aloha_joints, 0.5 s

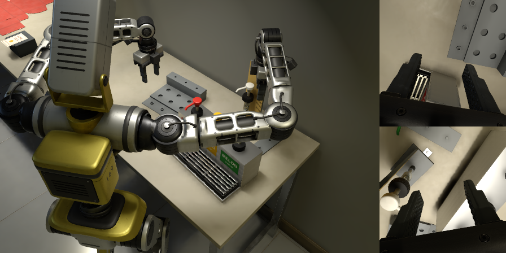R joints 109 78 -92 91 -85 107 -80, 400 -461 283, -1 0 -100, -100 -7 1, 54. L joints 103 3 -96 72 104 -89 -52, 467 -41 239, 0 0 -100, 87 -50 0, 54. Torso joints 407. Base. Camera -559 -400 1062, 68 14 -72, 19 -98 0
[1.800, 0.053, -1.674, 1.249, 1.821, -1.559, -0.910, 0.49, 1.906, 1.353, -1.607, 1.585, -1.487, 1.869, -1.392, 0.49, 0.407, 0.000, 0.000, 0.000]

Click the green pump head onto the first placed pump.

[1.800, 0.053, -1.674, 1.248, 1.821, -1.560, -0.911, 0.49, 1.839, 1.235, -1.622, 1.215, -1.560, 1.801, -1.277, 0.49, 0.407, 0.000, 0.000, 0.000]
